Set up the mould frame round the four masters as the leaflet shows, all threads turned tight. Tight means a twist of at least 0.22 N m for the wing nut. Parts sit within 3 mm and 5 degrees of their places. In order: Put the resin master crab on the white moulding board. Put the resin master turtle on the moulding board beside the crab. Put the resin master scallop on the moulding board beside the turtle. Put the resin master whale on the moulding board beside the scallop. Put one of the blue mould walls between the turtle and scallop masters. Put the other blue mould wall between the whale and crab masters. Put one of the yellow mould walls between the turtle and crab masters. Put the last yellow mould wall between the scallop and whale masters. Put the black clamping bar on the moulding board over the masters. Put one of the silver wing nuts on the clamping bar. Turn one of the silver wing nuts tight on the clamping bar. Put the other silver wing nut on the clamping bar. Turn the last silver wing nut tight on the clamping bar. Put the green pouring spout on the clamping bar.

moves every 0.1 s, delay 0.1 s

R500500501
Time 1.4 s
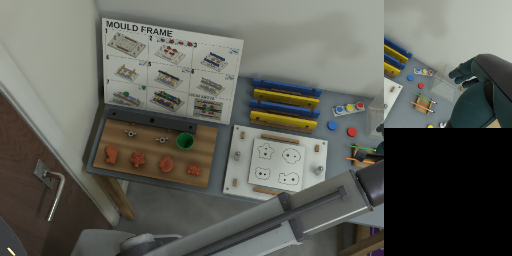C566 R605742345500600500535500594093t515490622i521603619m504605623r487605619l472601598e578702310

R500501501
Re499500501
Re500499500
Re499498500
Re499498500
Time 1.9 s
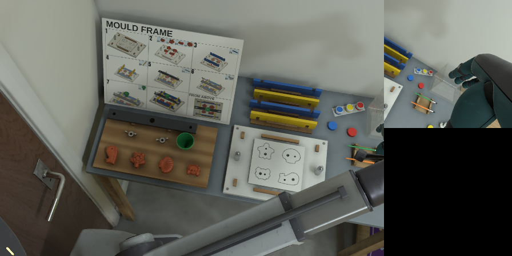C566 R605742345500600500535500594093t515490622i521603619m504605623r487605619l472601598e578702310

Re499498500
Re499497500
Re499498500
Re499499501
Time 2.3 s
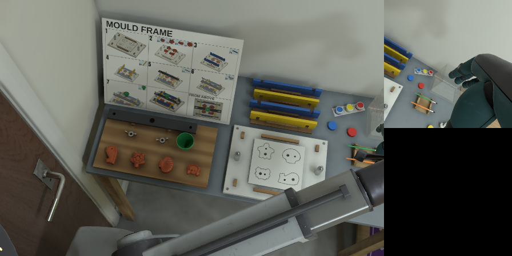C566 R605742345500600500535500594093t515490622i521603619m504605623r487605619l472601598e577701310

R500499502e500498500
hold
hold
hold
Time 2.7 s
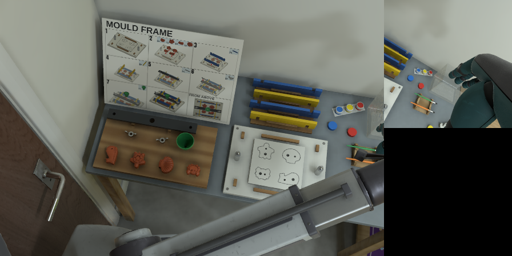C566 R605742345500600500535500594093t515490622i521603619m504605623r487605619l472601598e577700310

hold
hold
hold
B493498504
B481495510
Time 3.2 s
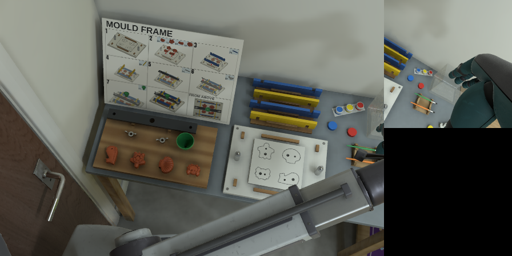C566 R605742345500600500535500594093t515490622i521603619m504605623r487605619l472601598e577700310

R500499497 B468491517
B457487523
B449485527
B445484529
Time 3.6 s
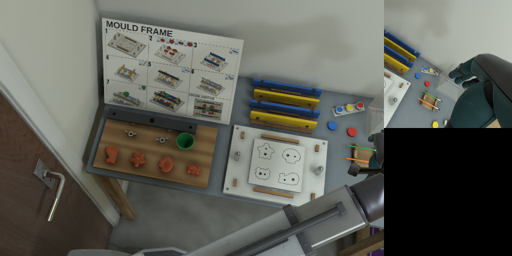C566 R599743337500600500529500596093t515490622i521603619m504605623r487605619l472602598e574700302

B445483529
B449484527
B457487523
B468491517
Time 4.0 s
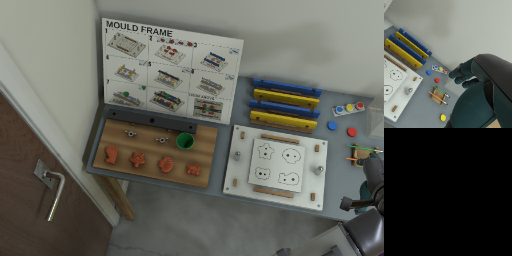C566 R592742322500600500521500598093t515490622i521603619m504605623r487605619l472602598e569700286

B481495510
hold
hold
hold
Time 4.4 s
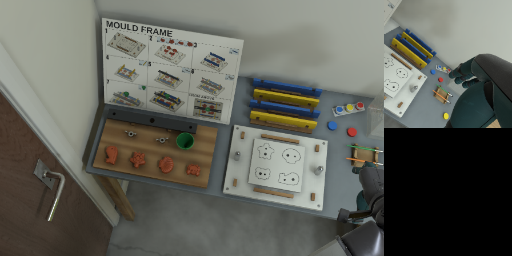C566 R590743319500600500518500598093t515490622i521603619m504605623r487605619l472602598e568701281

hold
hold
R500500501r500499500
Ri501500500m501500500r500485503l500495503
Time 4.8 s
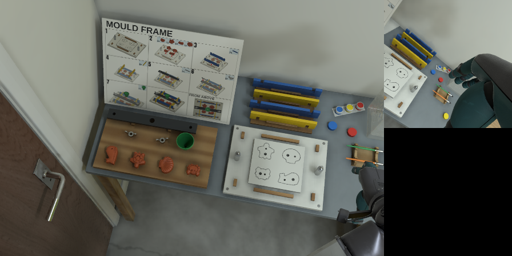C566 R589742319500600500518500598093t515490622i521603619m504605623r487605619l472602598e567700280

Ri502500500r500456498l502473507
Ri502500500m502500500r503435474l506447497
Rr504445459l509441476
Rr503471466l507460470
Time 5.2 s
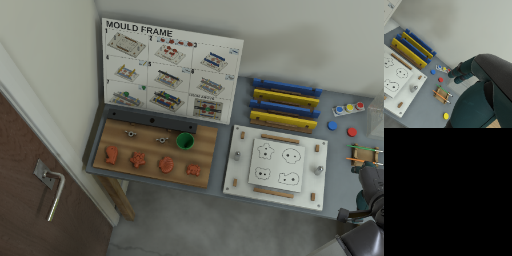C566 R589742319500600500518500598093t515490622i523603619m505605623r488549609l475562603e567700280

Rr502491480l504484477
Rr500498493l502496491
R499501502t500502500i500499500m500499500r500499495l502498493
R494505504500503500500t500505500i500496501m500495500
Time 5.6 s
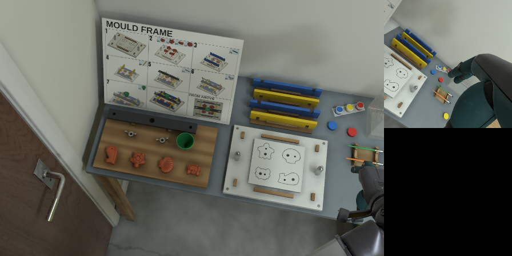C566 R589742319500600500518500598093t515490622i523603619m506605623r491532580l480534575e567700280

R487510508500507500500t500508500i500493502m500492500l502499496
R477519514500512500500t500510500i500491503m500490500
R469527519500517500500t500511500i500492503m500489500
R466531525500520500500t500511500i500491502m500489500
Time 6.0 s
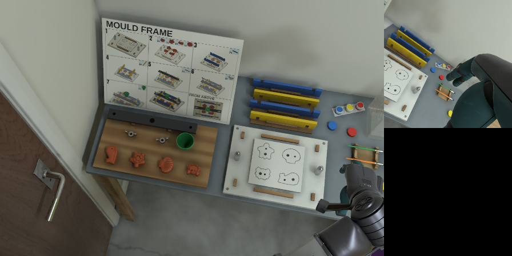C566 R582749323500600500532500595081t515500622i523595622m506596623r491532579l481532571e559705282

R467533530500521500500t500510500i500492501m500490500
R469534535500521500500t500502500i500496501m500495500
R469534539499522500500t499500500i500496500m500497500
R467534541499522500500t500499500
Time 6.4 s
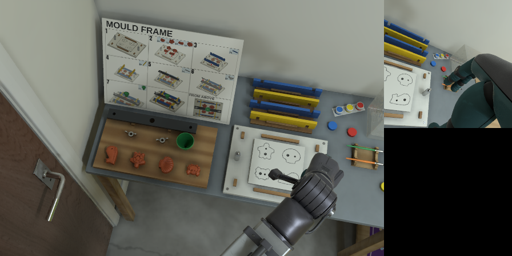C566 R568764336499600500561501580063t515509622i523587623m506585623r491532579l482532571e539717293

R462534539500521499500t500502500
R456534534500522499500m500498500
R451534527500522500500t500508499i500497500m500495499r500499497l501500498
R453531519501520500500t500502500i501500500m501500500r500500499l501500500
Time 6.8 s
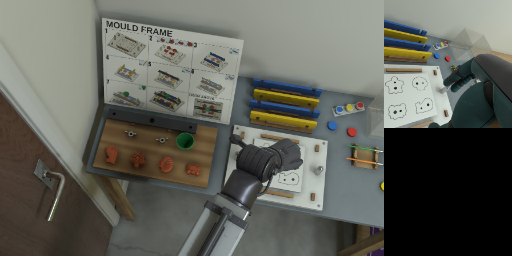C566 R550779352500600499583501555059t515510622i523584623m506584623r491532579l482532570e520729310

R472518509501511500500m500501500
R492505503500503501500i500501500
Rm500501500
Rt500499500
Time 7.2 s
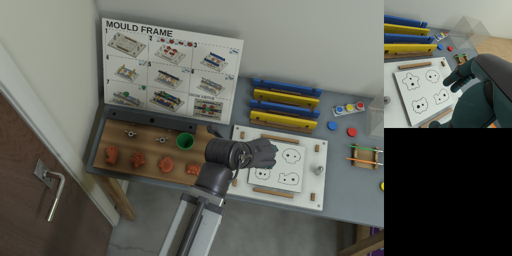C566 R539785355500600499590500543057t515512622i524584623m506583623r491532578l482532570e507736317

hold
R500501500500501500500
R495504501500503500500
R488509503500506500500
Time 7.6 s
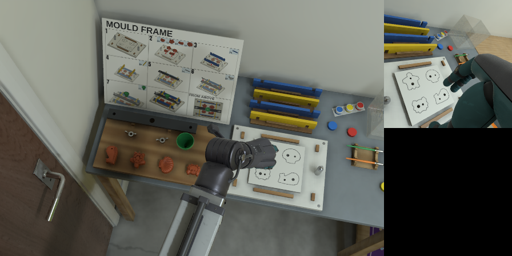C566 R539785355500600500591500542058t515511622i523584623m506584623r491532578l482532570e507736317

R477517504500510500500
R468524505500514500500
R462527506500517500500
R460528507499518500500
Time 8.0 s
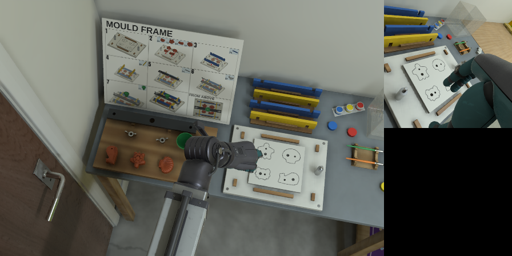C566 R528794357500600500597500525058t515511622i523584623m506584623r491532578l482532570e498741321

R459529507499518501500
R459530507500518501500
R461529506500518501500
R465527506499516501500
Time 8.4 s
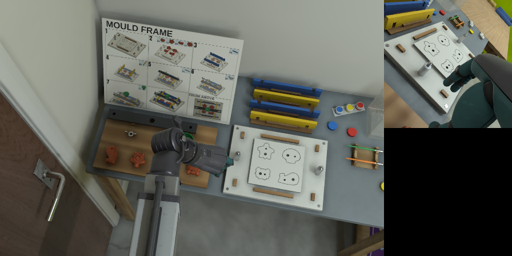C566 R509806359501600500600499498058t515511622i523584623m506584623r491532578l482532570e481752330

R474522505499512501500
R483515503500508501500
R492507502500504501500
hold
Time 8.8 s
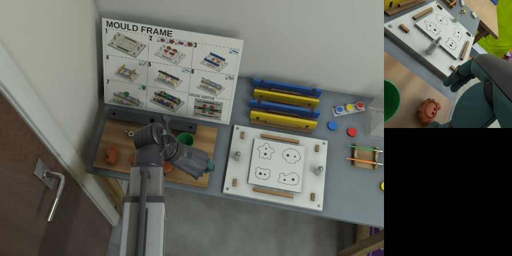C566 R499815360501600500598499481058t515511622i523584623m506584623r491532578l482532570e471760337

hold
hold
hold
R501504500t500502500i500498500m500499500
R500509500t500505500i500495500m500495500
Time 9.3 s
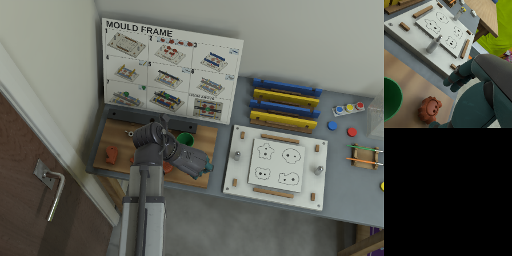C566 R498815360500600500598500481058t515511622i523584623m506584623r491532578l482532570e471760338

R500513500t500505500i500495500
R500515500i500495500m500495500
R500515500i500495500m500495500
R501514500t500501500i500495500m500495500
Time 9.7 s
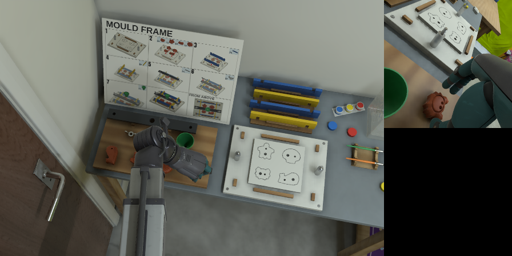C566 R498821360500600500598500481047t515516622i523578623m506578623r491532578l482532570e471764338

R501510501t500502500i500495500m500495500
R501507501t500502500i500495500m500495500
Rt500503500i500495500m500495500
R500502500t500504500i500501500m500501500
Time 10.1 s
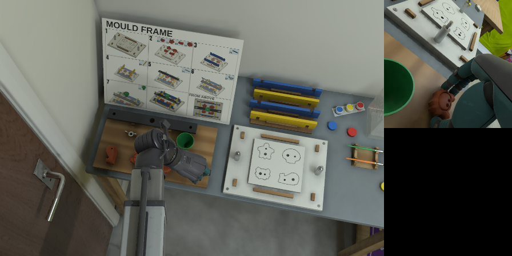C566 R498825360500600500598500481041t515517622i524573623m506573623r491532578l482532570e471768338

Rt500505500i500501500m500501500
R500502500499499500500t500506500
Rt500506500
R501502501500500500500t499506500
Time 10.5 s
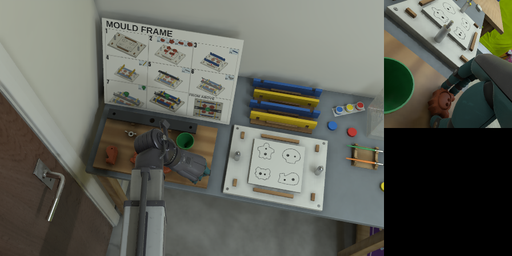C566 R498825360500600500598500482040t516519623i524574623m506574623r491532578l482532570e471768338

Rt499507500
hold
Rt500507499
Rt500508499
hold
R502500500
R502496500t500508499
R502489500500498499500t500506498i500494499m500495499
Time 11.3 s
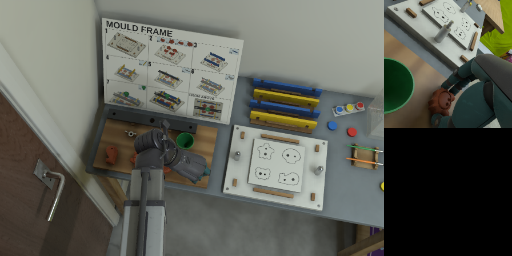C566 R498825360500600500598500481037t515523623i524575623m506575623r491532578l482532570e471768338

R503481500500495500500t501513496i499490499m500491498r500499496l501500498
R508477500500487500500t502521493i499486498m499487496l502499496
R515476501500478500500t503524492r500499496
R521478504500468500500r500499496l502499496
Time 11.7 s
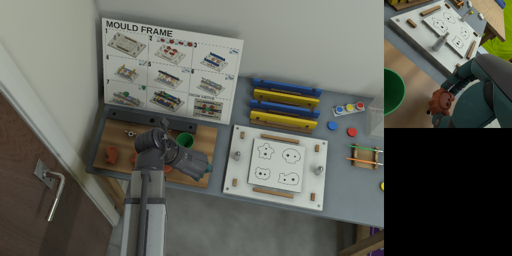C566 R500817360500600500600500492035t515523622i524573623m506573623r491531576l482532568e472762335

R525479507500461500500i498488498r500499496l501499496
R527481511500459500500r500499496l501499496
R529484515501458500500r500499496l501500496
R531489514501458500500i498487498r500499496l501500497
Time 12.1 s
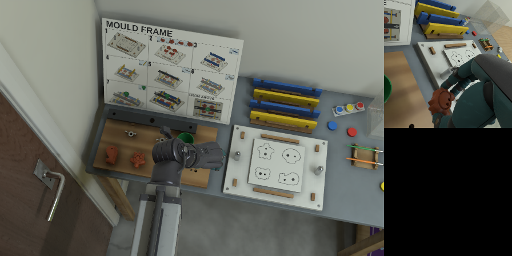C566 R509808363500600498590501545034t515524622i524573623m505573623r491530572l483530563e484754324

R532494508501459500500r500499496l501500497
R529497499501459501500m501489497r500499496
R526498490502458501500
R523499485502458500500r500500496l500501499
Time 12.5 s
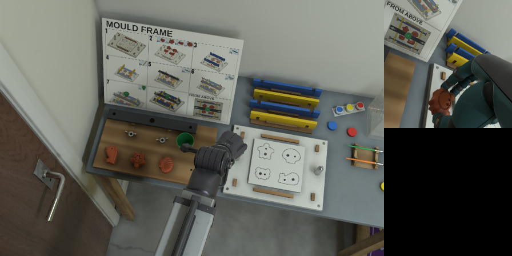C566 R522805366500600498545502589034t515524622i524573623m505573623r492529568l484530559e505751318

R521500486502458500500
R521500489501458501500
R522500493500458501500
R524501497500458501500r500500497
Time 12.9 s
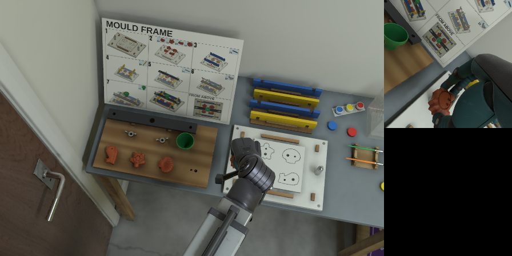C566 R531804360501600500483501599034t515524622i525573623m506573623r492529565l483531557e526751313

R525503499500458501500
R525508500499458501500
R525513500499459501500
R525517500499460501500
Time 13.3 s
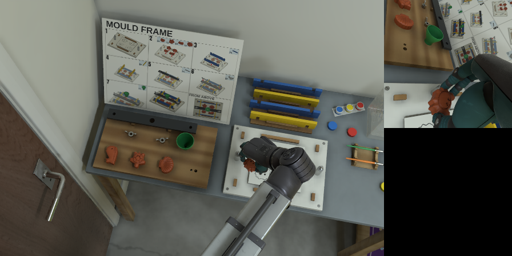C566 R542806359501600500428501570034t515524622i525573623m506573623r492528564l483531557e548753323

R521520500499464501500
R515521501499474501500
R509520501499485500500
R504515500499493500500
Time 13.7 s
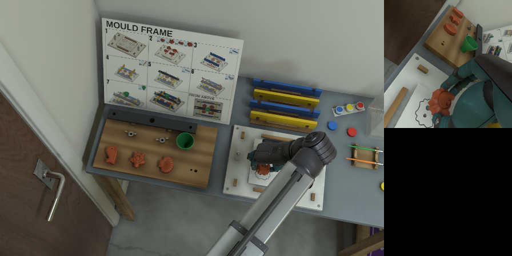C566 R550814359500600501403500525034t515524622i525573623m506573623r492528564l483531557e563760336

R501510500t503519494i498488498m500490497l501500500
R501505501t502516496i498490499m500492498
hold
R500500500i498489498
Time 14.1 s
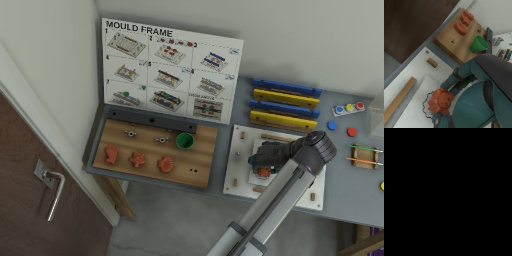C566 R552819359500600500402500519034t515524622i524573623m506573623r492528564l483531556e564764339

hold
hold
R500501501500500501500
R499503501500500503500
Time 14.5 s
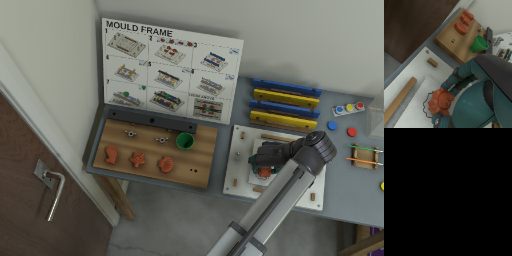C566 R552819359500600500402500519034t515524623i524573623m506573623r492528564l483531556e564764338

R499504501499499503500
R500505501499499502500
R500506500
R500506500
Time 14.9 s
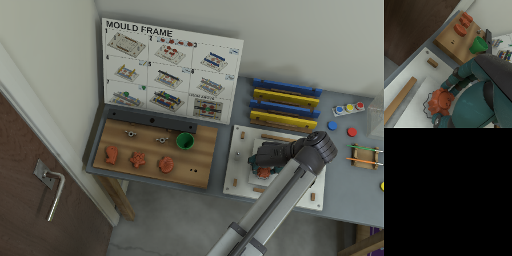C566 R551821359496600499402497518034t515523623i524573623m506573623r492528564l483531556e566767339

R500505500
R500503501
R500502501t502518495
Rt502520494i498489498m500491497
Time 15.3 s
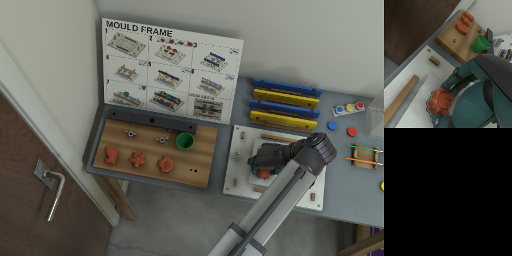C566 R551822359496600499402496518034t515523623i524573623m506573623r492528564l483531556e566768339

Rt502522493i498487498m500490497
Rt502523493
Rt502518495i498490499m500492498r500500499l500500501
Rt500506499i499497500m500497500l500500501
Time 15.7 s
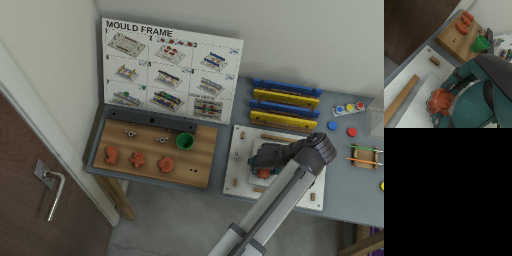C566 R551822359496600499402497518034t515524622i524573623m506572623r492528564l483531556e566768339

Rt500499500i500500499m500501500r499500500l501500500
Ri500500499r499500500l501500500
R500501500t500499500i500501500r500500499
Rt500498500m500501499r501500500
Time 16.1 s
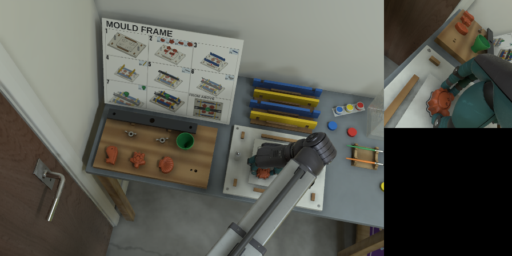C566 R551822359496600499402497518037t515523622i524575623m506574623r492528564l483531556e566768340

Rt500496500i500503500m500503500
R500501501t500491500i500506500m500507500r500500503l500499503
R500500501t500494500i500502500m500502500l500499504
R500498501t500492500i499503500m500504500r499500503l499501508
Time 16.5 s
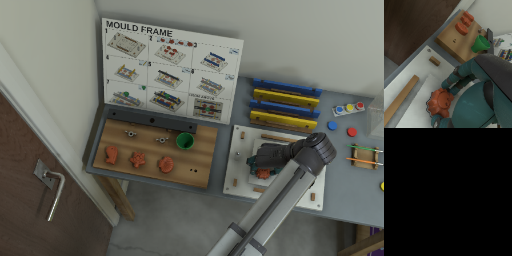C566 R551823359496600499402496518045t515519622i524579623m506579623r493528566l483530557e566768339

R499494501t500491500i499505500m500505500r499502506l500501506
R495486501t500495500i499505500r499502506l500501505
R488478501500499500500t500499500i500502500m500502500r500501505l500502507
R477473503500498500500r500501504
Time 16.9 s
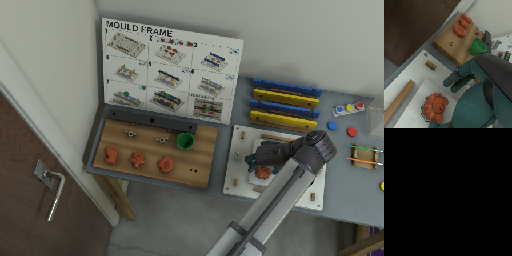C566 R549818359496600499402496518058t515510622i523584623m506583623r492530573l482531564e565766339

R466473505500497500500r500501503l500501505
R456480506500496500500r499501503l500501502
R450488506500495500500l500500502
R447494507500495500500r500500501
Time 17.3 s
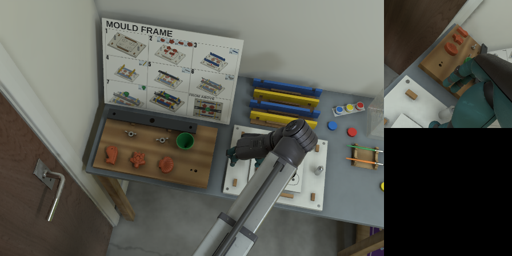C566 R533808361497600499401497513056t515512622i524583623m506583623r491531578l482532569e551756341

R445498507501495500500
R444500507501495500500
R444500507500495500500
R445501507500495500500
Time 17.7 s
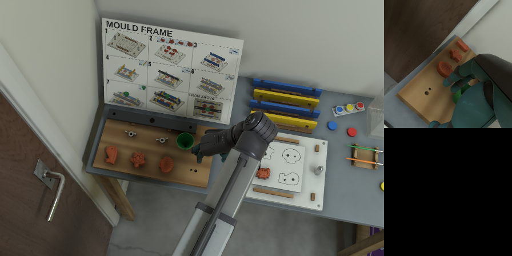C566 R509807363499600499400499505056t515512622i524583623m506583623r491531578l482532570e530754343

R445501507500495500500
R446500507501495500500
R445500507501495501500
R446502507500495501500
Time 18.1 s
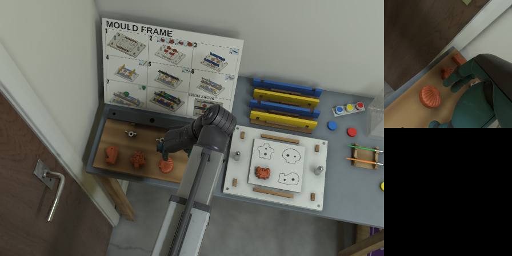C566 R484807366500600500400500497056t515512622i524583623m506583623r492531578l482532570e508754347

R447505507500495500500
R451511507500496500500
R459516506501496501500
R473516504
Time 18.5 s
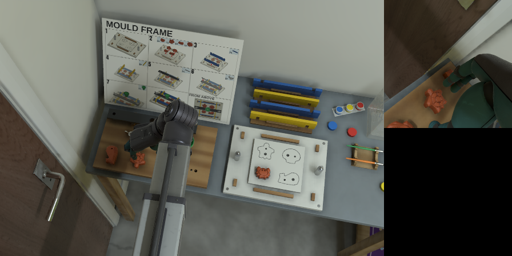C566 R461810369501600499401501490056t515512622i524583623m506583623r492531578l482532570e488756351

R484512503500499500500
R494506502
hold
hold
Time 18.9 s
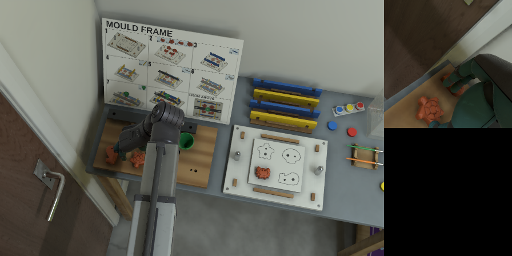C566 R455815369501600500401501488056t515512622i524583623m506583623r492531578l482532570e480760352

R501500500
hold
R501502500t500503500i500499500m500498500
R501505500500500501500t500505500i500496500m500495500
R501509500
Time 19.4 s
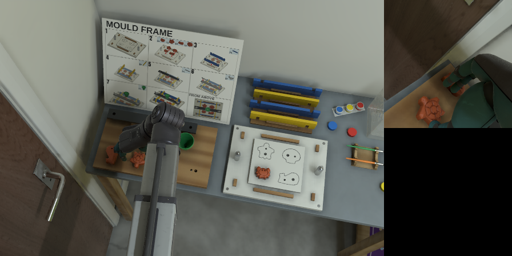C566 R455815369500600500401500488054t515513622i524582623m506582623r492531578l482532570e480760352

R502514500i500497500m500495500
R502516501i500497500m500495500
R501516501500500501500t500501500i500496500m500495500
R500514500t500502500i500496500m500495500
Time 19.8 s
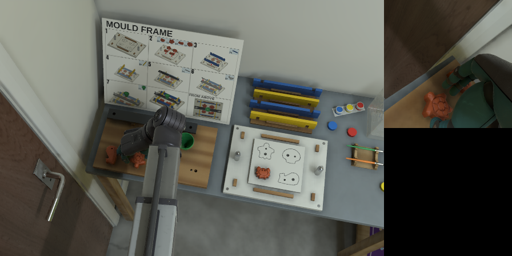C566 R455821369500600500401500488045t515517622i524578623m506575623r492531578l482532570e481765352

R501511500t500503500i500494500m501495500
R501507500i500494500m501495500
Rt500504500i500494500m501500500
Rt500505500i500499500
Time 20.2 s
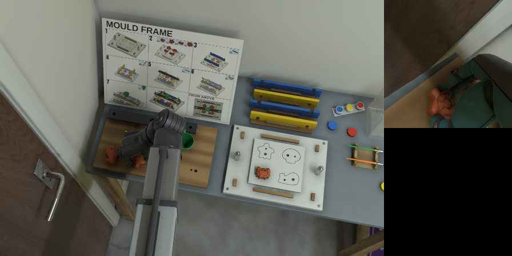C566 R455825369499600500401499488039t515518622i524572623m506572623r492531578l482532570e481769352

Rt500505500
Rt500506500
Rt500506500m500499500
Rt500506500
Rt500507500
Rt500507499
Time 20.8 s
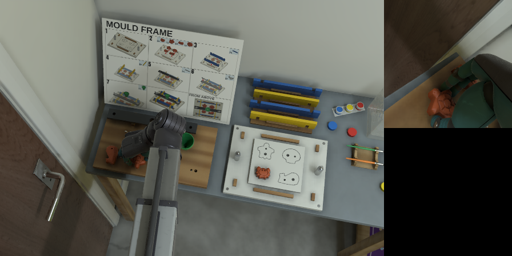C566 R455825369500600500401500488039t515520623i524573623m506573623r492531578l482532570e481769352

Rt500508499
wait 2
R500500501
R501497501t500503499i499496499m500498499
R503488500500501501500t501509498i499492499m500493498r500500498l501500499
R506479500500504500500t501517495i499488498m499489497r500499496l502499496
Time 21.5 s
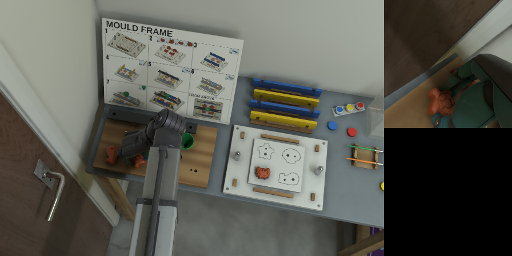C566 R455824369499600500401499488035t515523622i524572623m506573623r492531578l482532570e481768352

R515471501500513500500t502523493i499487498m499488497
R525467502500522500500r500499496l502499496
R535469502500531500500t502522493r500499496l501499496
R543474503500538500500m501488496r500499496l501499496
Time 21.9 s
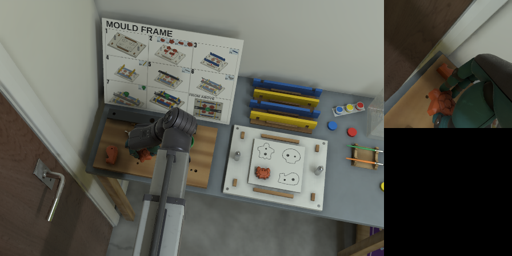C566 R463811370500600500401500513031t515524622i525569623m505572623r492530574l483531566e487758347

R546483503500541500500r500499496l501499496
R546493503500542500500r500499496l501500497
R547498503500542500500r500499496l501500497
R547500503500542499500i497489498r500499496
